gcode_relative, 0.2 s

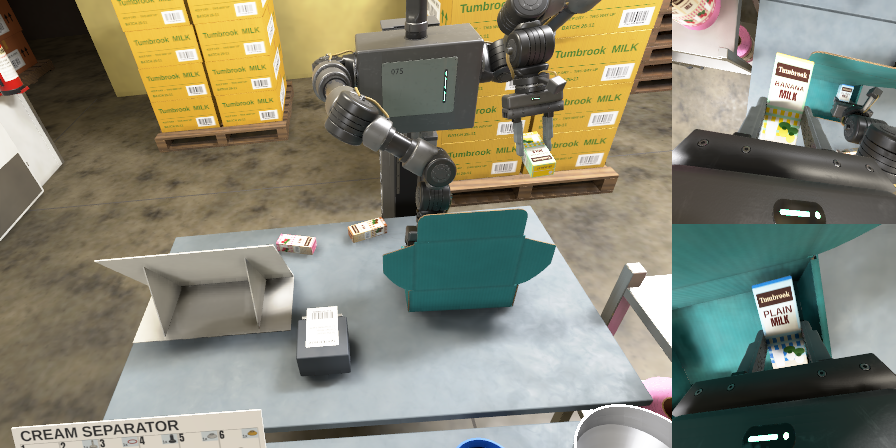R 566 -35 853, 31 -11 -95, 0 -99 11, 46. L 530 195 1183, 34 10 -93, 0 -99 -11, 46. Base. Camera 1363 -185 1685, -77 -7 -63, -1 100 -9

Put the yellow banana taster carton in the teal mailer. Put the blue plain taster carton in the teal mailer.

T1 G91 G1 X0.4 Y-0.1 Z-21.3 A0.0 B0.0 C0.0 S42.4
T2 G91 G1 X0.0 Y0.0 Z0.0 A0.0 B0.0 C0.0 S42.6
